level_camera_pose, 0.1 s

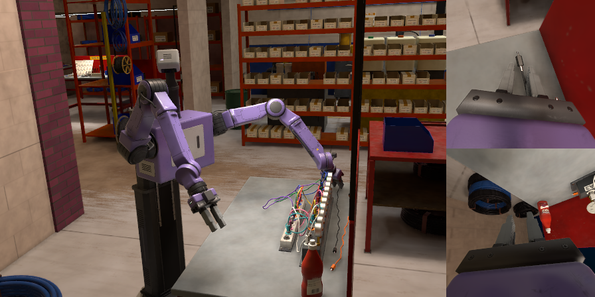R -49 672 1354, 46 73 -50, 74 0 67, 27. L 535 837 2086, 45 77 46, 72 0 -70, 27. Base. Camera 859, -1 29 96, 100 5 0
R488668589546573450574500567027 L634709771545577546572500430027 B500500500

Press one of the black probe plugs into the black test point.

L637707775545577546571500430027
